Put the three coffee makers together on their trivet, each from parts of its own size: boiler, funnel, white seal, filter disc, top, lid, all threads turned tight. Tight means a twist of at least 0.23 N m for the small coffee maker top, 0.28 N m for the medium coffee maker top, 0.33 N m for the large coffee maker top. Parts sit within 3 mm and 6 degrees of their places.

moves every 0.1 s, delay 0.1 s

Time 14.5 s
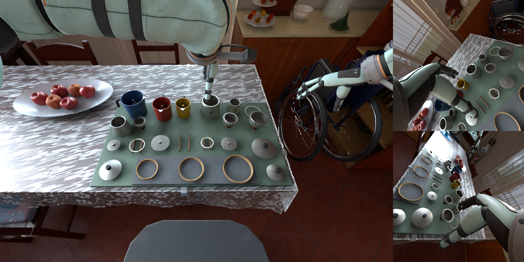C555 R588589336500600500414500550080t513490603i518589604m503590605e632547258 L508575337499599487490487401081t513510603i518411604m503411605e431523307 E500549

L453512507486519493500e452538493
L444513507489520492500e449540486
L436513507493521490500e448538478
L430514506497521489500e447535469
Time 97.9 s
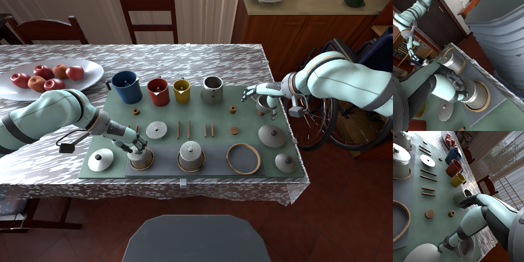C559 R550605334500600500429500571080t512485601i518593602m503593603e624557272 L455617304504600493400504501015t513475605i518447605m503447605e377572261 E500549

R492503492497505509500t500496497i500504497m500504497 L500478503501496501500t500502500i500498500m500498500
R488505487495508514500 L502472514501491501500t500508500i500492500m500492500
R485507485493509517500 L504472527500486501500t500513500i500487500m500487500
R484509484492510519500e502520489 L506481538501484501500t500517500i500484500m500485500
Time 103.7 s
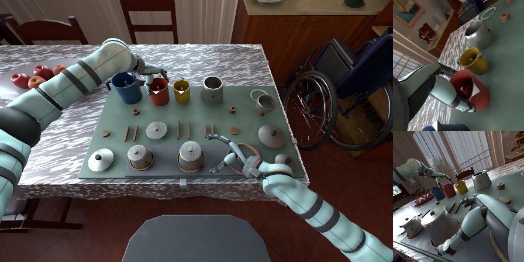C559 R512624304405531500500500600080t512481599i518597599m503597600e605612228 L464618372500600500436500423075t513503605i518413605m503417605e408574294 E500549

R475507499 L505459488498504500500i499521504m501513500
R475507499 L511456478498506500500
R480505498t500505503i500497502m500495503 L516460468498506500500
R489502499t500509505i500492505m500491505 L520468460498506500500
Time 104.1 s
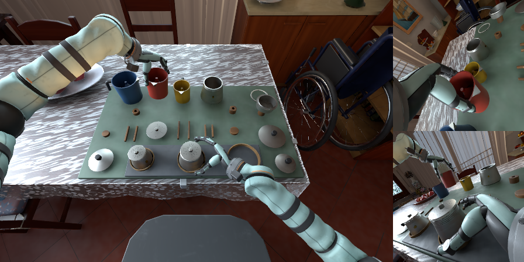C559 R500628304405531500500500600080t512482599i518597599m503597601e594619228 L468600365500600498430498428075t512503605i519413605m503417606e405566295 E500549

R496501499t500503501i499500500m501500500 L523478454498507500500
Rt500512503i499494502m500497500 L526487450498507500500
Rt500503501i500497502m500496501 L527493449497506500500
Rt500498500i500498502m500497502 L526496449497506500500e500501500
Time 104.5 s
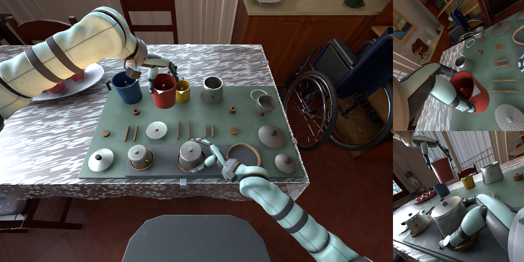C559 R498628304405531500500500600080t512491603i517591602m503592603e591620228 L478592345499600496424497435075t512503605i519413605m503417606e400561293 E500549

Rt500498500i500497502m500498502 L526498449497507500500
Rt500501501i500498501m500502500 L526499449497507500500
Rt500513503i500490503m500496501 L526499449497507500500
Rt501500500i500499500m500499500 L526498450497506500500
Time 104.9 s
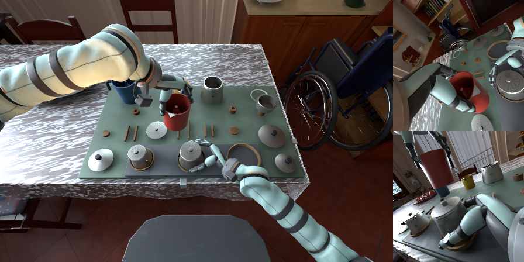C559 R498628304405531500500500600080t512490603i518588604m503590605e591620228 L489592323498600493418494443075t512503605i519413605m503417606e401561294 E500549

Rt500498500 L522501457498506500500
Rt500495499i500504499 L516507468498505500500
L510509480
L504506492
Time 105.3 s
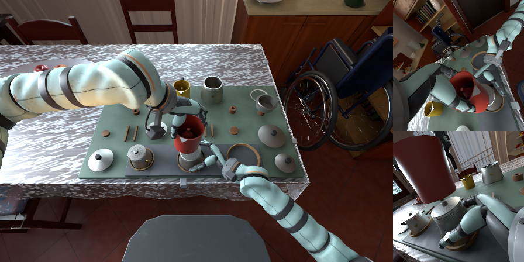C559 R498628304405531500500500600080t513491604i518588605m503589605e591620228 L497594307497600491414492449075t512503605i519413605m503417606e405561297 E500549

L501502497
L500500499t502467499i497519503m502514499
Rm500499500 L500499499500501500500
hold
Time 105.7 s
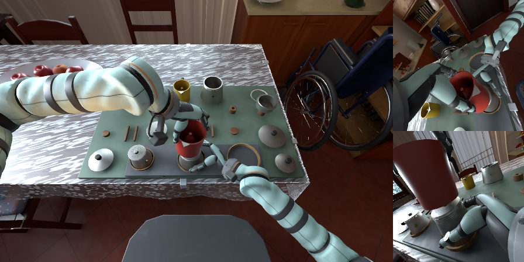C559 R498628304405531500500500600080t513491604i518588605m503589605e591620228 L498596306497599490414492450075t512502605i518413605m503416606e406562297 E500549

hold
hold
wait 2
L500503498499500496500
L500507498498499493500
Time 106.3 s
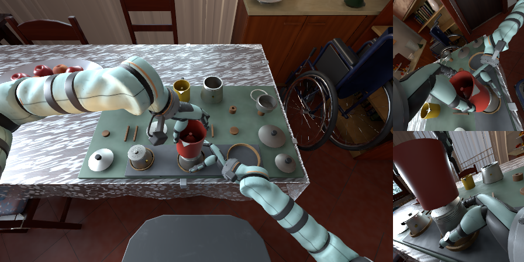C559 R498628304405531500500500600080t513491604i518588605m503588605e591620228 L498596306498599490413493450075t512502605i518413605m503416606e406562297 E500549

L499506498
L498504497
L499503496501500499500
L500503496503500499500
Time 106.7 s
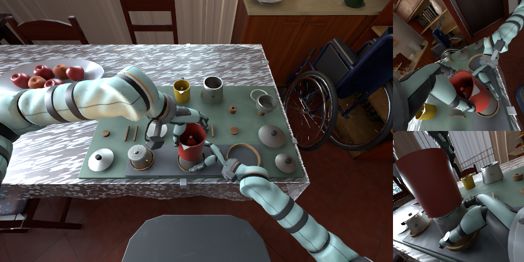C559 R498628304405531500500500600080t513491604i518588605m503588605e591620228 L498599305503599488414497450075t513502605i518413605m503416606e404567294 E500549

L499503495505500499500e498511494
L498502495506500498500e496512493
L499501495505500498500
L499501496503500499500
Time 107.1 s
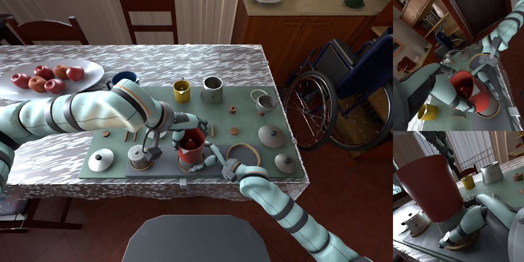C559 R498628304405531500500500600080t513491604i518588605m503588605e591620228 L497601304506600496414503450075t513502605i518413605m503416606e402571292 E500549

hold
L500500499501500500500
hold
hold
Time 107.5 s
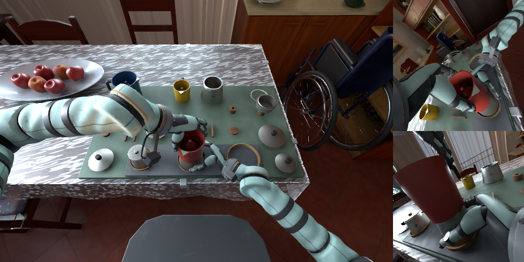C559 R498628304405531500500500600080t513491604i518588605m503588605e591620228 L497601304507600498414505450075t513502605i518413605m503416606e402573291 E500549

L500500500500513500500
L500500500500527500500
L499500500499540500500e501499501
Rt500502501i500497501m500496501 L499500500499548500500t500468499
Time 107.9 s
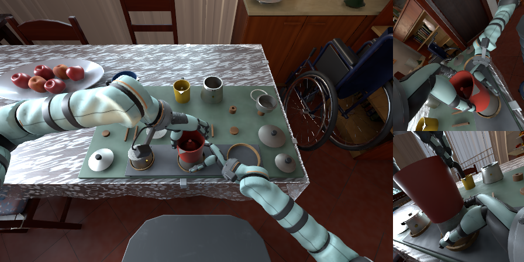C559 R498628304405531500500500600080t513491604i518588605m503588605e591620228 L497601304505600497403504475075t513502605i517413605m503416606e401571291 E500549

Rt500508501i500492501m500491501 L500500501500544499500
Rt500512500i500488500m500488500 L500500500500534499500t499476500i499515503m502512500
Rt500509501i500490500m500489500 L500500499500519500500t500492501i499505501m501504500
Rt500500501i500502500m500500499 Lt500501500i500499500m500499500
